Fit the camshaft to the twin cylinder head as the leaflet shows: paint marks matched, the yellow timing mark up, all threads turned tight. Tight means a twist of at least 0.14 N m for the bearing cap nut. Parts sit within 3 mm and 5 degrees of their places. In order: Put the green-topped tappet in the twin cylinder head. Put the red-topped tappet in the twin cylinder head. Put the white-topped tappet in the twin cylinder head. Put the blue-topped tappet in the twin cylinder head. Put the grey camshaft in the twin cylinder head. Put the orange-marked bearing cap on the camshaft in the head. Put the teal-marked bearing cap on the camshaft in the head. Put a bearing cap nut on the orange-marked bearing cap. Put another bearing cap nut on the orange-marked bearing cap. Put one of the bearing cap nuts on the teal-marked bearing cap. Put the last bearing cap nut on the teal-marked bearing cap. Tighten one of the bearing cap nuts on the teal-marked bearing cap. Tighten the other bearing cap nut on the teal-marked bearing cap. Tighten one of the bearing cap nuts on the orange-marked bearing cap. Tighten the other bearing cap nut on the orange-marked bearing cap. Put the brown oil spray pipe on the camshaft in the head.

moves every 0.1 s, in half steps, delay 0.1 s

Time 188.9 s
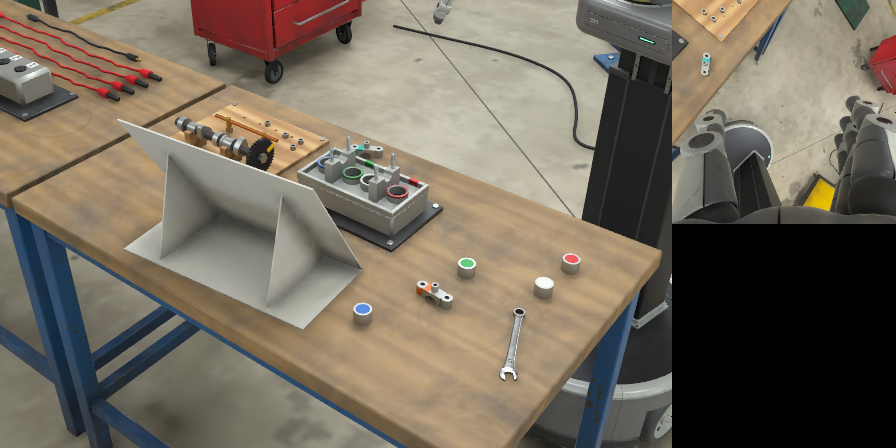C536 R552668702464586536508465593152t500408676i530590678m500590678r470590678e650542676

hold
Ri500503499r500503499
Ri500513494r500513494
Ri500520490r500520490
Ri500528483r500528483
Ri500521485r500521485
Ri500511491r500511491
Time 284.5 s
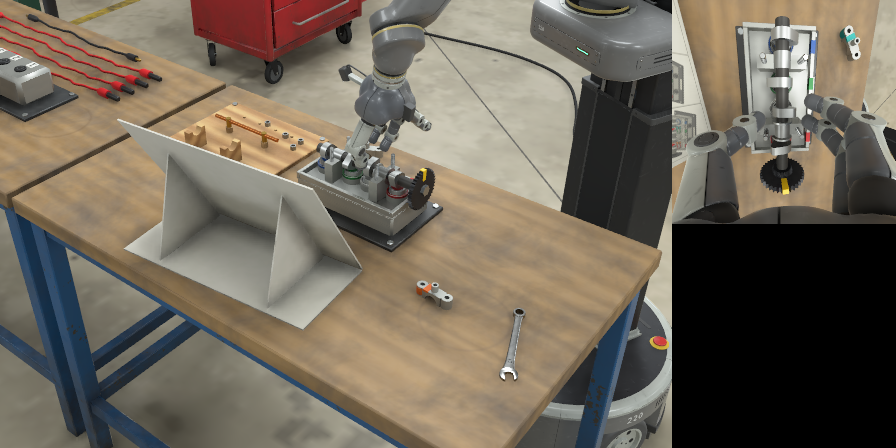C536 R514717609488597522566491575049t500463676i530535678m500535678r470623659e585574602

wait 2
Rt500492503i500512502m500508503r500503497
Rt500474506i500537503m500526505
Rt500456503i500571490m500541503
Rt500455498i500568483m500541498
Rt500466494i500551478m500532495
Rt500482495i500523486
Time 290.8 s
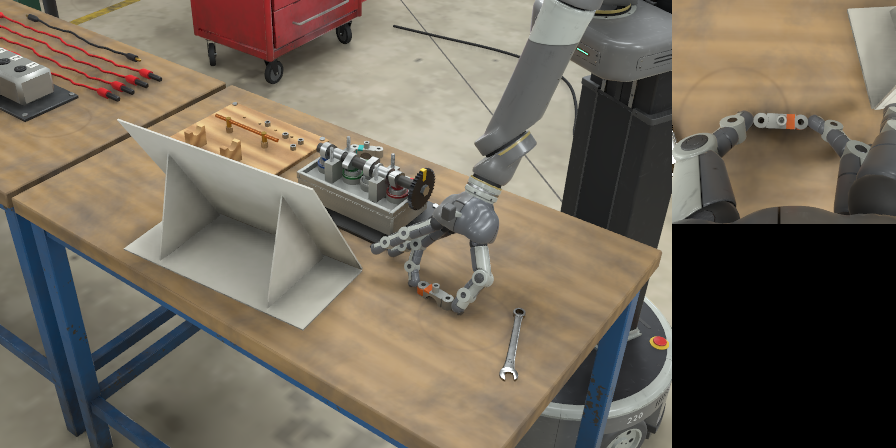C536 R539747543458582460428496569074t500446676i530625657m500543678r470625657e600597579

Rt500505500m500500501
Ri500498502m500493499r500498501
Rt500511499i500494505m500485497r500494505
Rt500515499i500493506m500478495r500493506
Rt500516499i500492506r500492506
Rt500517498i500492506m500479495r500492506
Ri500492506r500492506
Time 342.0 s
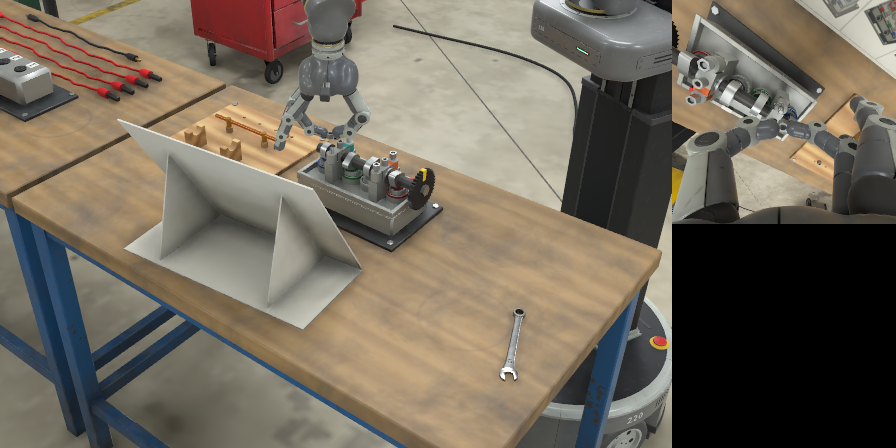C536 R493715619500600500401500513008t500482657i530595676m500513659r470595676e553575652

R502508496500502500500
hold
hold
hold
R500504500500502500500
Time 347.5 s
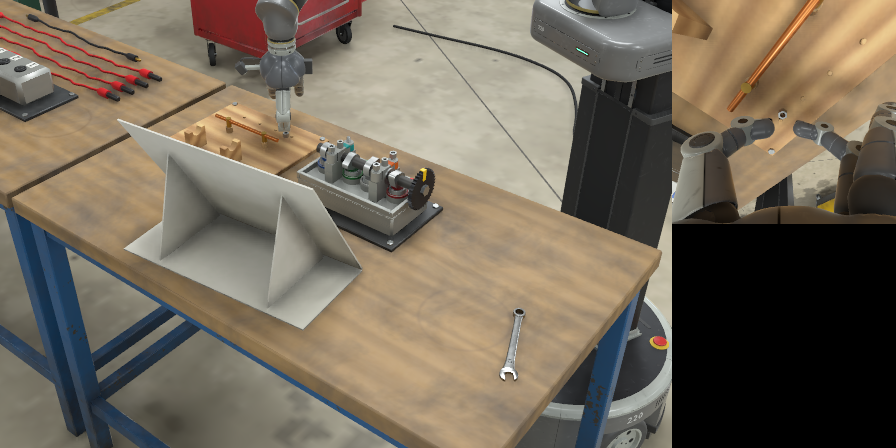C536 R466740681500600500498500600023t500476658i530620661m500522660r470624657e537602672

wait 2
R500514500i500503497
R500528500
R501530498501500498500i500503497
R501524498i500503497
R502524501i500503497
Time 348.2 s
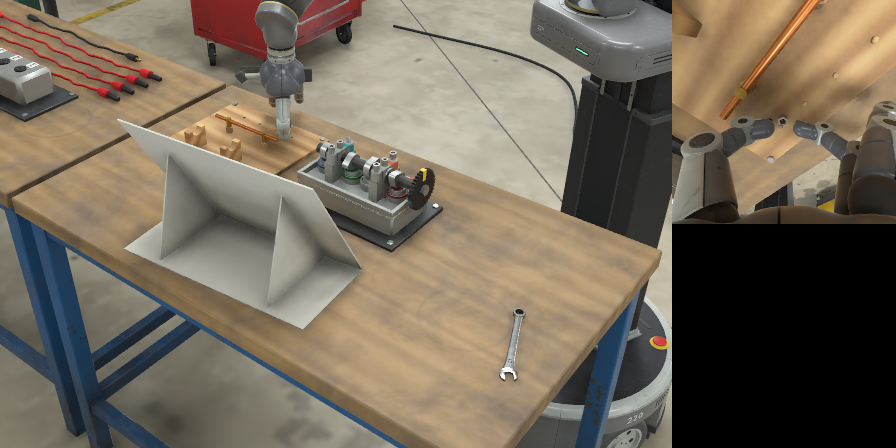C536 R466746681501600500498500600023t500476658i530618663m500522660r470624657e535606672

R501522503i500503497
R500512500
Ri500505496
Rt500505500i500509492m500495500
hold
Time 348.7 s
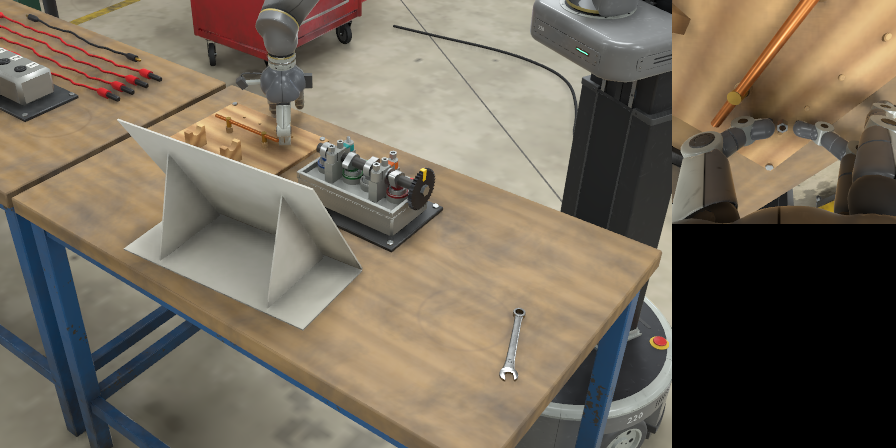C536 R467749681500600500498500600022t500476658i530617664m500522660r470624657e534609672

hold
Rt500503500m500496500
Rt500503501m500496501
Rm500496501
Rt500499500m500499500
Rt500500499i500503497m500497498r500499501
Rt500502497i500499500m500495496r500495504
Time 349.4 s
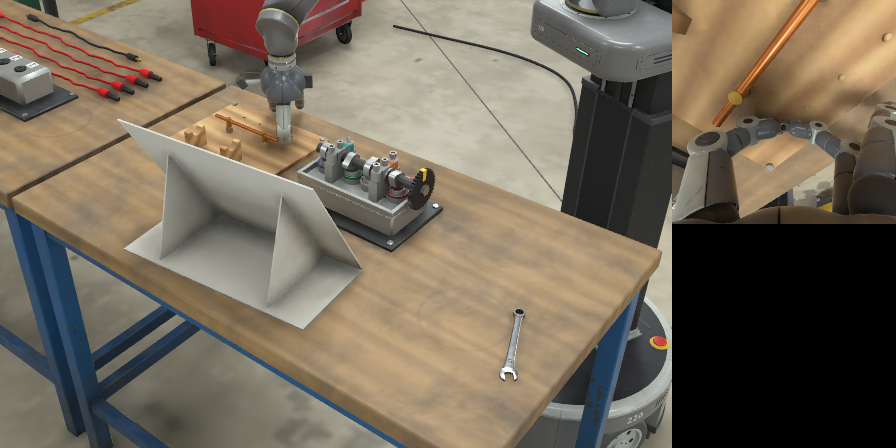C536 R467749681500600500498500600010t500482658i530620661m500515661r470624657e534608672

Rt500503498i500495504m500494496r500492507
Ri500494504r500492506
Rt500504499i500495503m500494498r500492506
Ri500497502r500492506
Rr500492505
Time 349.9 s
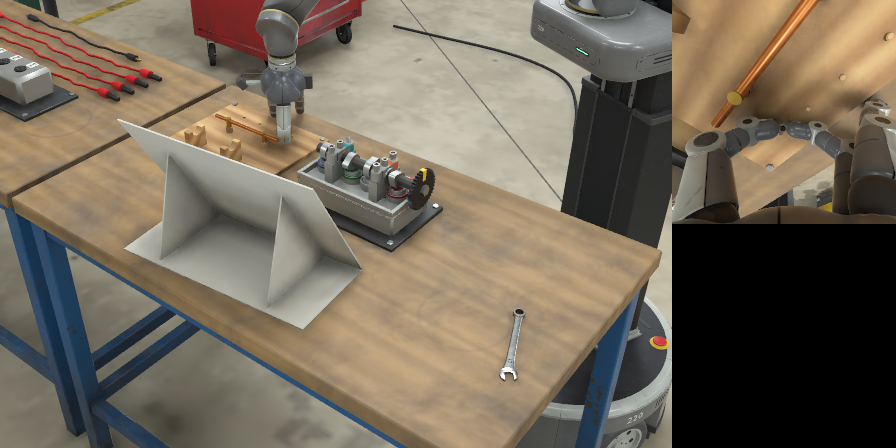C536 R467749681500600500498500600009t500482657i530608670m500513658r470615665e534609672

Ri500502499m500494498r500492505
R500494500r500493504
R500482500t500504498m500493497r500492504
R504462495500498500500
R511440485500496500500t500505498r500494503
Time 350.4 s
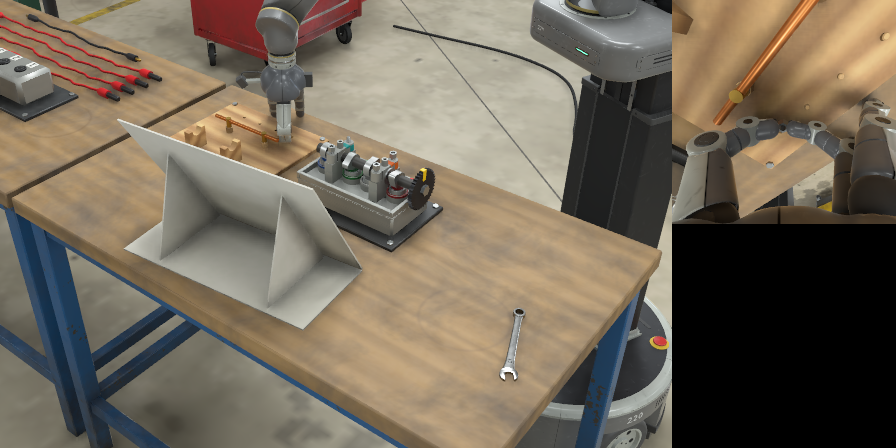C536 R467748681500600500498500600008t500482657i530608670m500513659r470603672e535607672

R519428469500494500500r500494503
R530428454500492500500
R536432444500490500500e536430476
R541438437501488498500e537436474
R545444432501488498500
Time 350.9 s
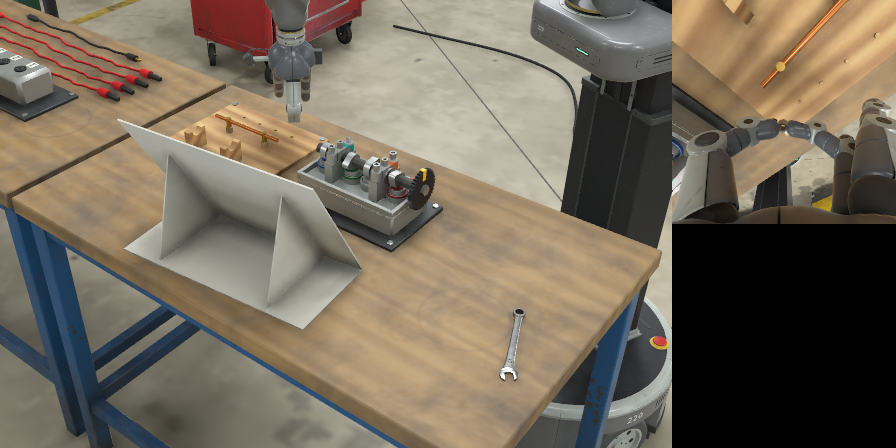C536 R473729671499600500492500600008t500482657i530608670m500513659r470595676e543589666

R547452429499488497500
R548458427499486497500
R550466426501486498500
R552474422501486498500
R553482418499486497500
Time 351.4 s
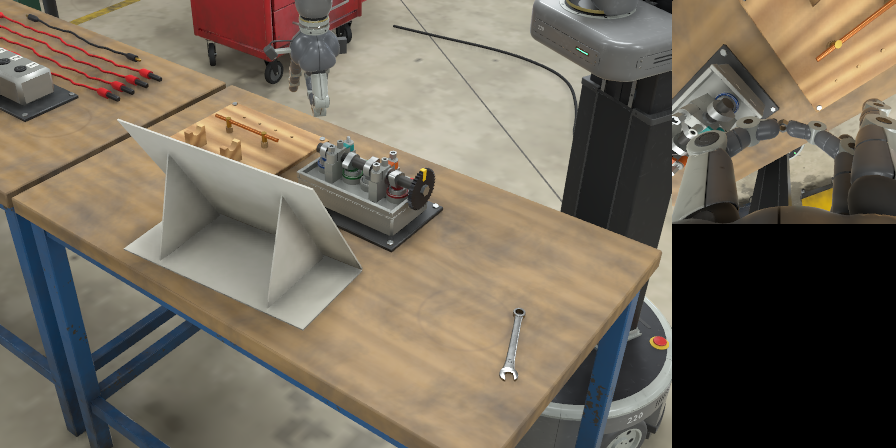C536 R487716652499600501479499598008t500482657i530608670m500513659r470595676e554574657

R551490419498486499500
R548498425500486500500
R540508441501490498500
R523516464499494497500e498504488
R511518485e492508499
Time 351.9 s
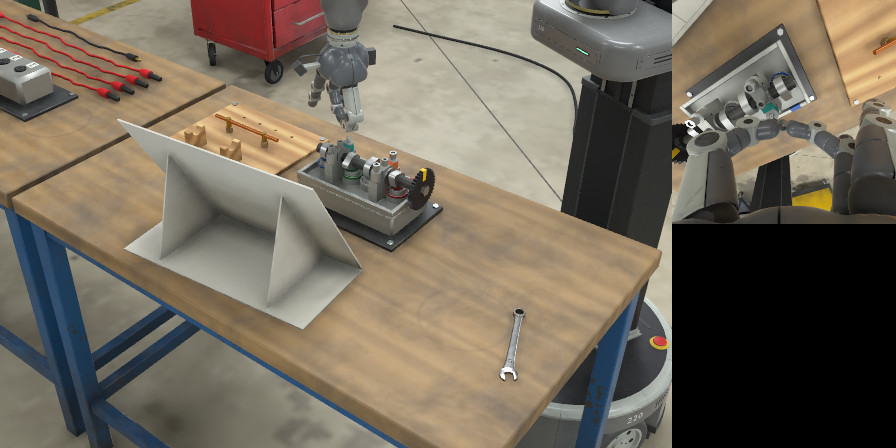C536 R500714631500600501467499594008t500482657i530608670m500513659r470595676e561569647

R504512495e496504500
Re497502501
hold
R500500500
hold
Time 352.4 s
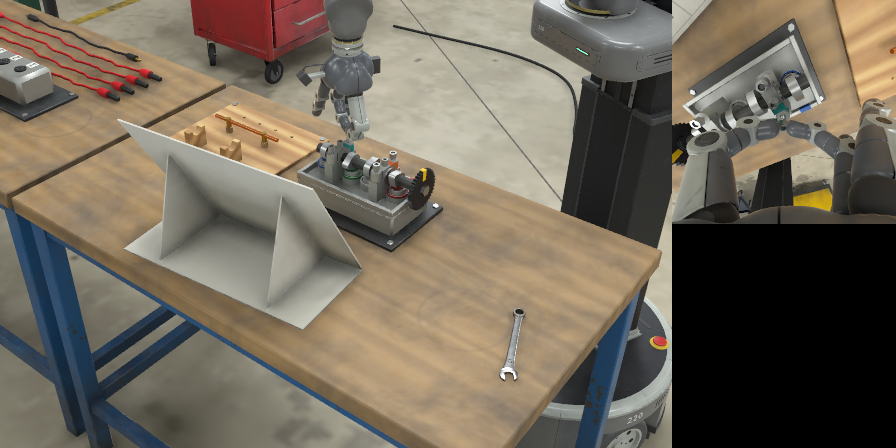C536 R502717628500600500466500594008t500482657i530608670m500513659r470595676e560570646

hold
R501504498502498501500
R501508498
R501510498
R500512500499500502500
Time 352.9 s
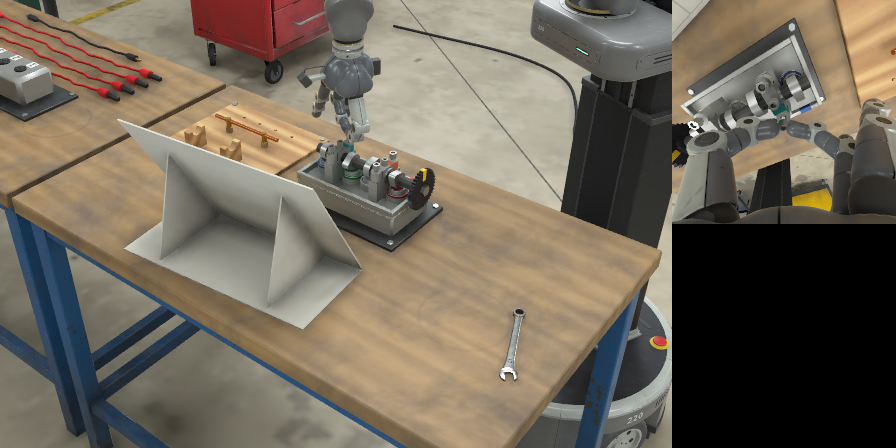C536 R502718628500600501465499594008t500482657i530608670m500513659r470595676e559570645

R500512500
R500510500t500503499m500495498
Rt500501499m500498499
Rt500499500m500500499
Rt500497500m500501499
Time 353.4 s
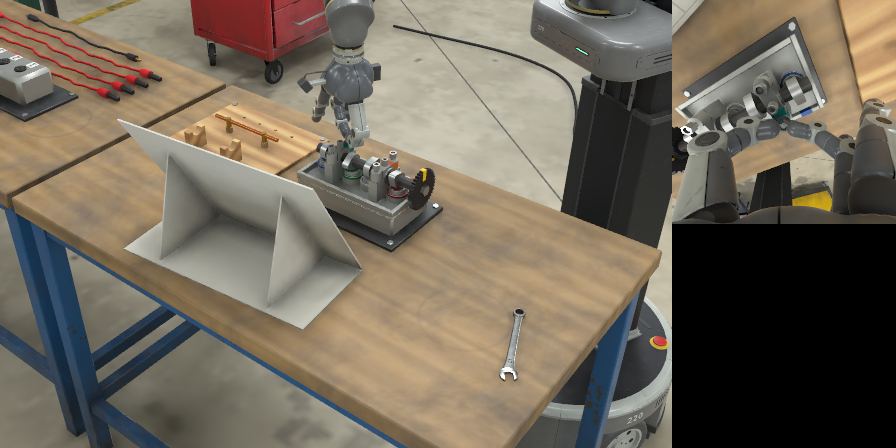C536 R502721628500600500465500594008t500483657i530608670m500514660r470595676e558572645

Rt500496500m500502499
Rt500495501m500504500
Ri500508494m500505500r500514492
Rr500519489
Rt500499500i500508494r500523485
